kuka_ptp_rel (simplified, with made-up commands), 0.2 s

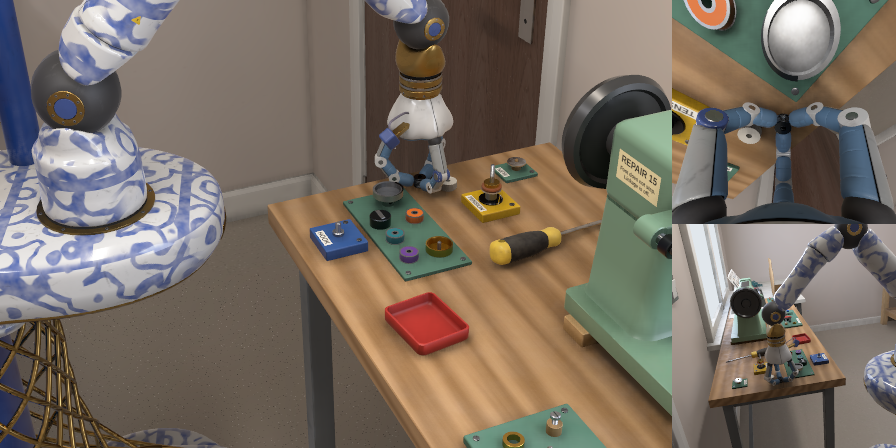R joints 7 35 20 105 -17 43 -92, 517 63 1, 1 0 -100, -39 92 -1, 16, tips 0 -17 132, 14 7 132, -14 7 133. Torso joints 498. Base. Camera 306 -1210 738, 6 85 -53, 100 -8 -3

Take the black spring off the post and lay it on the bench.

PTP_REL {A1 0.07, A2 -0.27, A3 0.12, A4 -0.04, A5 0.11, A6 0.29, A7 -0.07}
GRIP(20.2)
SET_thumb({thumb_x 0.0, thumb_y -2.2, thumb_z 0.2})
SET_index({index_x 1.3, index_y 0.1, index_z 0.2})
SET_middle({middle_x -1.4, middle_y 0.2, middle_z 0.3})
